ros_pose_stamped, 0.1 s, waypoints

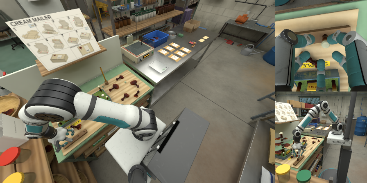R 452 393 100, -1 -1 -100, 93 38 -1, 48, tips 0 -32 146, 30 -10 147, 19 26 147, -19 26 147, -30 -10 147. Base. Camera -9 136 856, 39 -44 -81, -74 -67 0
pose: {position: {x: 0.4521, y: 0.3928, z: 0.1000}, orientation: {x: 0.558, y: 0.830, z: -0.007, w: 0.000}}
gripper: {position: 0.0477}
thumb: {thumb_x: 0.0000, thumb_y: -0.0323, thumb_z: 0.1462}
index: {index_x: 0.0304, index_y: -0.0098, index_z: 0.1467}
middle: {middle_x: 0.0188, middle_y: 0.0256, middle_z: 0.1465}
ring: {ring_x: -0.0186, ring_y: 0.0255, ring_z: 0.1470}
little: {little_x: -0.0304, little_y: -0.0099, little_z: 0.1466}
base: {forward: 0.0000, left: 0.0000, turn_left: 0.000}

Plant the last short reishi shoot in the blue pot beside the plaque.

pose: {position: {x: 0.4519, y: 0.4024, z: 0.0922}, orientation: {x: 0.558, y: 0.830, z: -0.004, w: 0.006}}
gripper: {position: 0.0475}
thumb: {thumb_x: 0.0000, thumb_y: -0.0324, thumb_z: 0.1462}
index: {index_x: 0.0300, index_y: -0.0098, index_z: 0.1467}
middle: {middle_x: 0.0183, middle_y: 0.0250, middle_z: 0.1464}
ring: {ring_x: -0.0182, ring_y: 0.0250, ring_z: 0.1469}
little: {little_x: -0.0295, little_y: -0.0096, little_z: 0.1466}
base: {forward: 0.0000, left: 0.0002, turn_left: 0.000}
